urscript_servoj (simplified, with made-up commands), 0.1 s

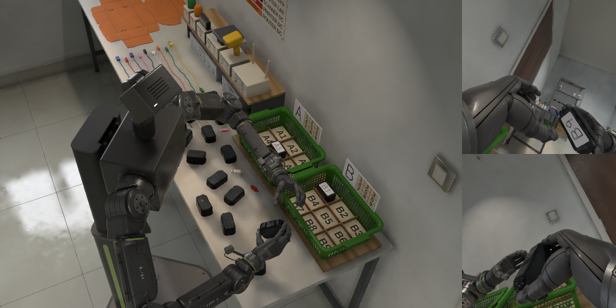R joints 33 52 -64 110 39 21 72, 462 -40 1042, 1 99 -14, 85 7 52, 81, tips 13 -10 103, 17 83 105, 3 84 105, -11 83 102, -23 77 91. L joints 29 53 -56 107 26 20 91, 487 70 1046, 3 -99 -11, -89 3 -45, 65, tips 13 0 105, 18 -78 106, 3 -78 106, -11 -79 102, -23 -78 91. Torso joints 780. Base. Camera 543 -971 2370, -16 66 -73, 97 25 1
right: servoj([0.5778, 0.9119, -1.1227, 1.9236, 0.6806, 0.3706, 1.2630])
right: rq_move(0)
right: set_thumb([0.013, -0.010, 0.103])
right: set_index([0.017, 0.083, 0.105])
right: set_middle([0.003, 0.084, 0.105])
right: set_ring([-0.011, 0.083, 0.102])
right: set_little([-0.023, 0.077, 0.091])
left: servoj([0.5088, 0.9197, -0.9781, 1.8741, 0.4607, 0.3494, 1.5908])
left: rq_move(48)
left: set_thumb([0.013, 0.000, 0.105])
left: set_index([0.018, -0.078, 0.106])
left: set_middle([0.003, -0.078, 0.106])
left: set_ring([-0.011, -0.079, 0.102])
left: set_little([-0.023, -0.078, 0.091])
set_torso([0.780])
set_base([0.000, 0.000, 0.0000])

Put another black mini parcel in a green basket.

right: servoj([0.5504, 0.9280, -1.0850, 1.9475, 0.7379, 0.4468, 1.3119])
right: rq_move(46)
right: set_thumb([0.012, 0.007, 0.105])
right: set_index([0.017, 0.072, 0.107])
right: set_middle([0.003, 0.079, 0.105])
right: set_ring([-0.010, 0.081, 0.102])
right: set_little([-0.024, 0.079, 0.091])
left: servoj([0.4290, 0.8503, -0.9315, 1.8742, 0.4692, 0.4405, 1.5288])
left: set_index([0.018, -0.079, 0.106])
left: set_little([-0.023, -0.080, 0.090])
